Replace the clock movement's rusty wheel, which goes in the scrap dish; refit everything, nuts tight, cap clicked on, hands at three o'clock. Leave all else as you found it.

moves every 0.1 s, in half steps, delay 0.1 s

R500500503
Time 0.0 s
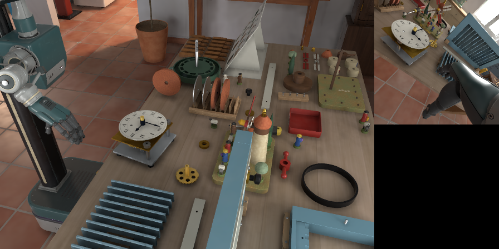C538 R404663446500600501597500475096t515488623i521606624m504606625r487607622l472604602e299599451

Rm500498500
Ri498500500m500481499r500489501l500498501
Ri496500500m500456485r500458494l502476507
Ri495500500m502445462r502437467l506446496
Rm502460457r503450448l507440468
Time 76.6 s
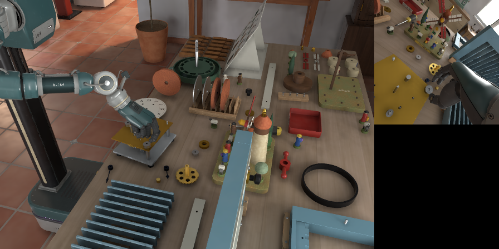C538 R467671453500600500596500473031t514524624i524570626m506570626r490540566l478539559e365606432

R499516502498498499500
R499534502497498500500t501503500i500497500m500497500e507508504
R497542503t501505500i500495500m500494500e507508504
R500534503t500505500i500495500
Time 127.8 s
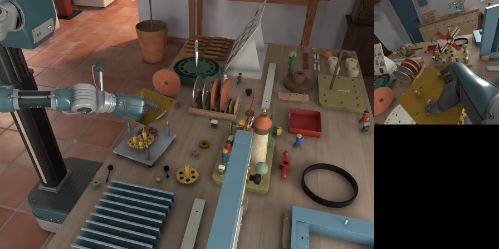C538 R466655477528560575594500465058t513498625i513596625m506545563r490543556l478542551e351609429

R507494524503520500500
R507498526502522501500
R512500530500528500500
R517498532500534500500
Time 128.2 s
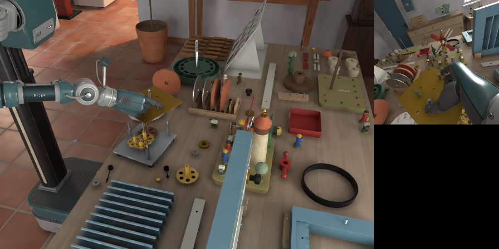C538 R469655482540560570586501450058t514498625i513597625m506545563r490543556l478542551e352614430

R519496531500538500500
R520496529501538498500
R519498531501538498500t505528501
R519498531500538500500
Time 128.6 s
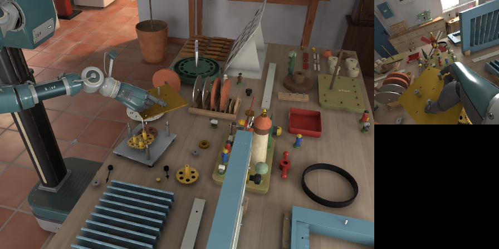C538 R474656487557559556569501428058t514498625i513597625m506545563r490543556l478542551e359627436

R517498532498538499500
R519498534498538499500
R519500534500538500500
R519498534500536500500
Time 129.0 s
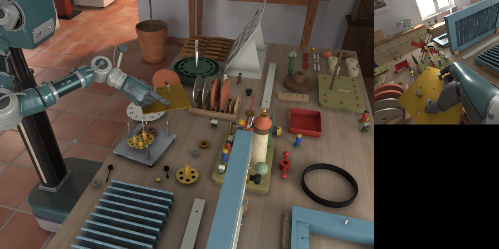C538 R479656494572560535543501410058t513498625i513597625m506545563r490543556l478542551e372638446

R519500534500536500500
R521498535498538499500
R521498535498538499500
R521498538500536500500
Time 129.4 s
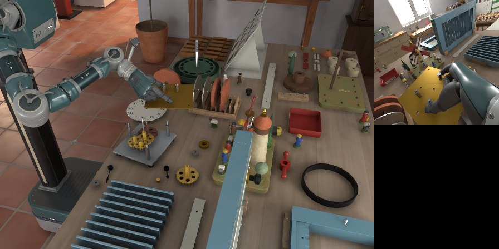C538 R484657499579560516520501402058t513498625i513597625m506545563r490543556l478542551e386645461

R521502538500536500500e560510578
R519512536498536499500e555506578
R517538532498530499500e533522579
R514562524500524500500e510538576
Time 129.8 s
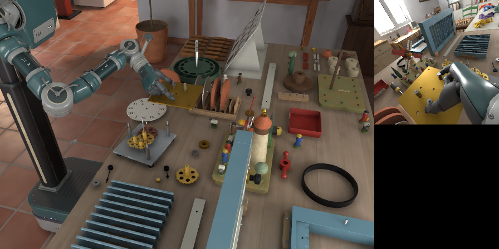C538 R489660505580560495493501400058t513498625i513597625m506545563r490543556l478542551e396649478

R504580514500514500500t504528501i503474502
R498582506
R496582502
R499570502e492516516
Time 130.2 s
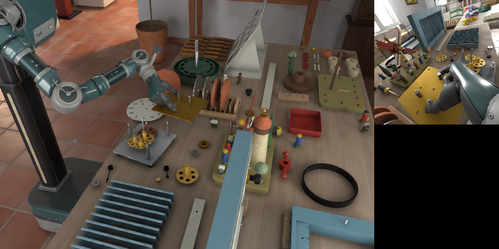C538 R491678507579560488484501401058t512498625i513597625m506545563r490543556l478542551e393656486

R506552505e502506517
R512536505e506502518
R510528503e506502518
R506524502e506502515
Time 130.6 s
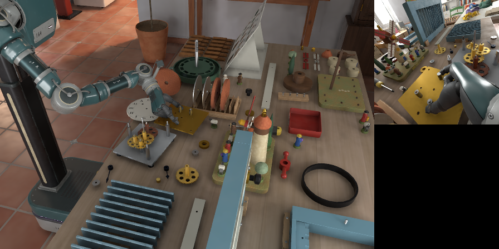C538 R493690507579560488484501401058t512498625i513597625m506545563r490543556l478542551e394657490

R502522504e504502514
R499520502e502502510
R496518502e502504510
R497516503t504518501i502482502e501502508
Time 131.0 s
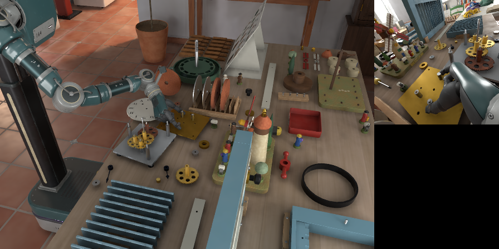C538 R494697507579560488484501401058t512498625i513597625m506545563r490543556l478542551e393658492

R497508503499500502500t501504501i501496501
R497500503499500504500t499499500i500501500
R499498502501500506500t499499500i500501500
R499496502t500499500i500501500
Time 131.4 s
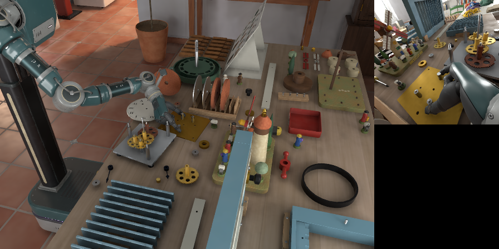C538 R495698508578561488484501401061t512496625i513599625m506545563r490543556l478542551e394658493

R499496502501500506500t500499500i500501500
R499494502501500506500t501494499i501505499m500499503r500499502l500499501
R499490502501500506500t502493498i502506498m500499507r500497503l501498505
R499488502t503495499i503505499m500498507r500499505l500499503
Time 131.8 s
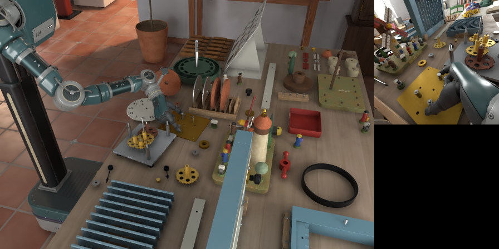C538 R495697508576564489484501401067t512491624i513603624m506544565r490542557l478542552e395657493

Ri502502500m500500506r500499503l501498505
Rm500500505r500500502
Rr500500502l501499504
Rr500500502l500500502
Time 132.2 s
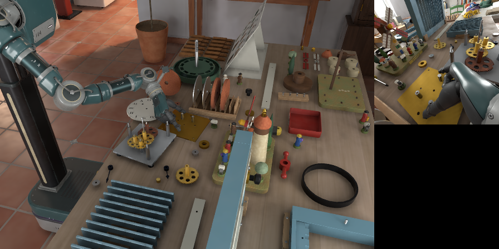C538 R495696508575565489484501401071t515488623i515605624m506543573r490541561l479539557e395657492

Ri500501500r500500502l500500502
Rr500500502
R499484502r500500502
R499464502r500500502
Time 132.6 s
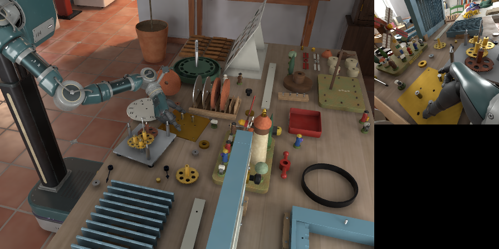C538 R495695508575565489484501401071t515488623i515605624m506543574r490541564l479539560e395657492

R499452502
R497454503
R497468503e509490492
R499486502
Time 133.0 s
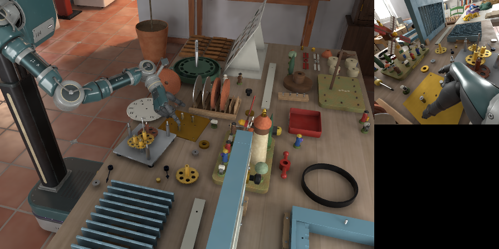C538 R494686508575565489484501401071t515488623i515606624m506543574r490541566l479539560e396655490

hold
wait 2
Ri501500500m500500502
Ri503500500m499502516
Ri506500500m498519539
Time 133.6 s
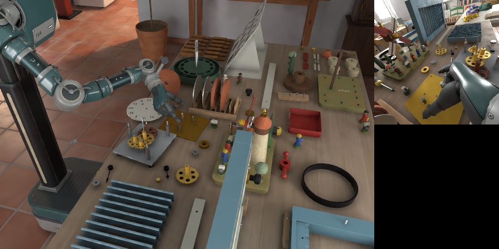C538 R494686508575565489484501401071t515488623i517605624m506543585r490541566l479539560e396655489

Ri507501500m499544546
Rm501554531
Rm502543511
Rm502523501
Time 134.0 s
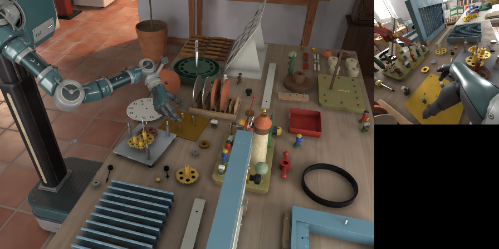C538 R494686508575565489484501401096t515488623i523606624m506601625r490541566l479539560e396655489

hold
hold
R499486502m500501500
R499466502
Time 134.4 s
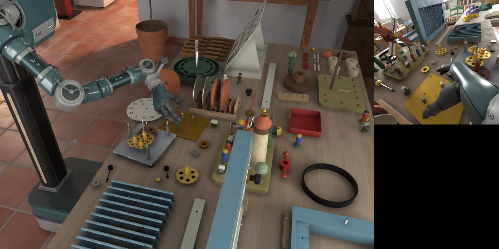C538 R494685508575565489484501401096t515488623i523606624m507606625r490541566l479539560e396655489

R497436497499496502500
R494410495496492502500t500501500i500497501m500499500e511474468
R485398480491476505500t500506501i500488501m500493500e501466436
R474400463481458510500t500511501i500484501m500488500e479460400
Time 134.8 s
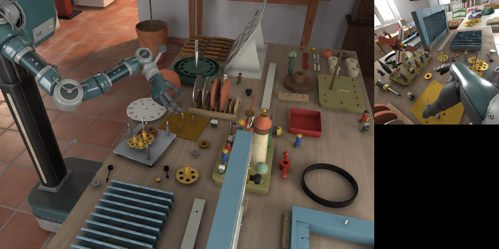C538 R492665504574567495497495400092t515492624i523597625m507601625r490541566l479539560e397650481

R465426451476444514500t500515501i500487500m500488500e455458378
R462462448472434516500t500513500i500488500m500488500e435456374
R464486450472430516500t500512500i500487500m500488500e420450380
R466492454472430516500t500513500i500487500m500488500e417440393
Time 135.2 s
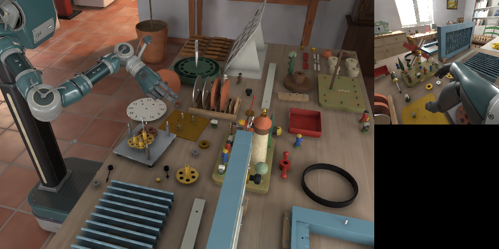C538 R485658495565575511540479411063t515507624i523583625m507587625r490541566l479539560e384640455

R469494456470430514500t500513500i500488500m500488500e420432406
R470496458469430516500t500511500i500488500m500488500
R470498458470430517500t500509500i500496500m500488500
R472496459472430518500t500508500i500496500m500495500
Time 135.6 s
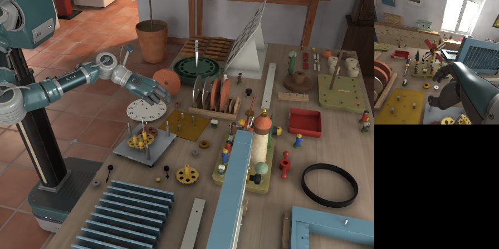C538 R477658486546586522581470449034t515521624i523569625m507572625r490541566l479539560e368625438

R475496461475434515500t500503500m500495500
R478494464476438514500i500501500m500499500e472424472
R478496467477442512500t501506499i500497500m500495499l500500499e487428481
R478494467478448511500t500501500i501500500m500499500l501500500
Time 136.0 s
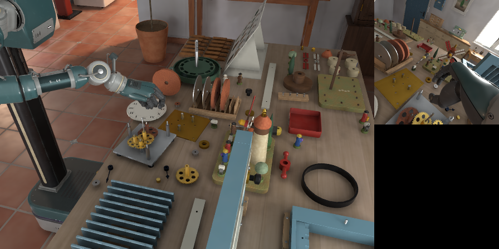C538 R471658478525594522597475497027t515526624i523568625m507567625r490541566l479539560e361609431

R477496468477450512500t501510498i500495499m499495499r500500499l500500499
R474498466476446514500t500499500i500501500m500501500r500500501l500500501
R469498465476440514500i500501500
R467506465477440512500
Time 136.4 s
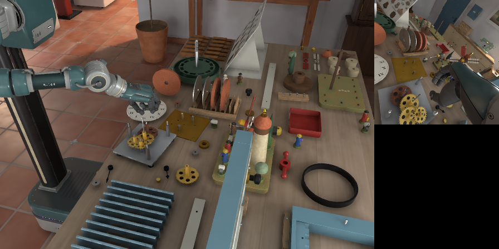C538 R465658469509599511591487539023t515529624i524567625m506566625r490541566l478539560e361604430

R467534468478446511500
R473562473481456510500
R485576487489476507500l500500499
R494572498
